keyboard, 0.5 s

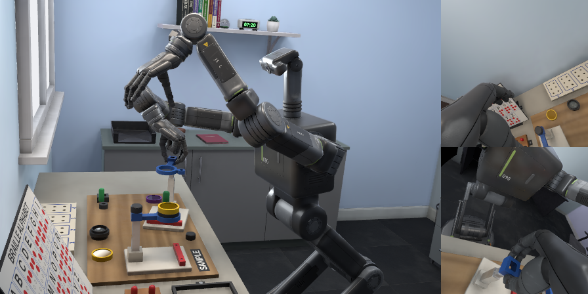R -127 462 1574, 0 100 0, 99 0 -12, 23, tips 15 27 124, 24 65 126, 6 66 125, -10 42 56, -22 42 51. L -167 225 1275, 0 100 0, 91 0 42, 96, tips 15 12 123, 21 -106 124, 4 -106 125, -13 -107 122, -28 -104 102. Base. Camera 669, 2 25 97, 100 -7 0

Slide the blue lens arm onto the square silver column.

R> d2 f11 w1 q4 x15
